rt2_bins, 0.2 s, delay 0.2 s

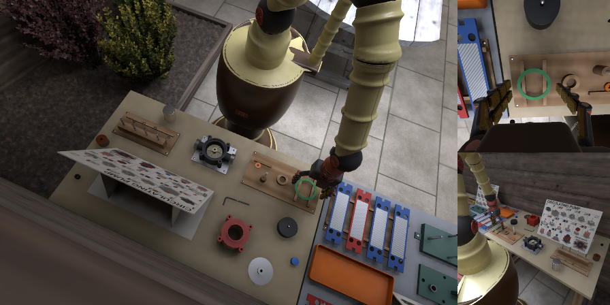R 413 357 849, 1 -1 -100, 0 -100 1, 102. Base. Camera 827 124 1756, -41 -9 -91, -39 92 8

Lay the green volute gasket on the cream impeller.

0 128 128 128 128 128 128 58 128 128 128
